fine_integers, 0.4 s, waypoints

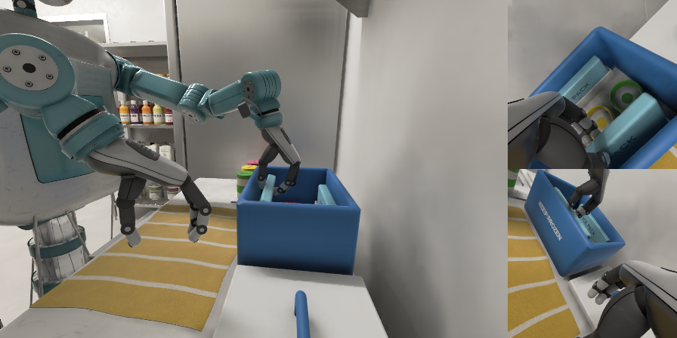R 493 -191 124, 0 0 -100, 86 50 0, 61, tips 15 9 124, 21 85 126, 4 86 125. L 597 60 119, -37 -3 -93, -93 -8 37, 16, tips 15 -31 124, 21 -62 125, 5 -62 125. Base. Camera 687 -451 292, -24 94 -24, 97 24 0
49323,-19107,12422,-15626,-27232,-52,6137,1523,886,12448,2104,8469,12558,419,8576,12536,59693,6033,11851,20949,-19223,-3687,1636,1526,-3055,12381,2131,-6189,12498,455,-6194,12504,0,0,0

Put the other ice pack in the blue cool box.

49282,-19092,12446,-15626,-27233,-56,6169,1537,850,12448,2106,8411,12559,414,8599,12534,59887,6055,11788,20946,-19217,-3705,186,1574,-4249,12030,2081,-5432,12248,455,-5640,12249,-1,-1,0
